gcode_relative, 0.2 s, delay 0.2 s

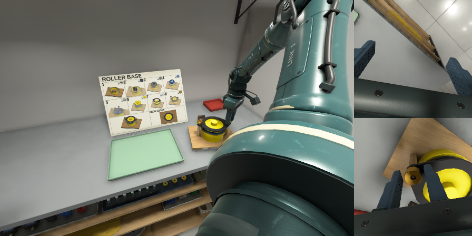R 267 -627 111, -1 0 -100, -1 100 0, 34. L 442 98 324, 0 0 -100, 0 100 0, 110. Base. Head -48 35. Camera 88 -65 494, 55 -61 -57, -74 -67 0

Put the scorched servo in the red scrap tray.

T1 G91 G1 X16.7 Y-2.9 Z20.4 A0.1 B0.1 C2.0 S39.8
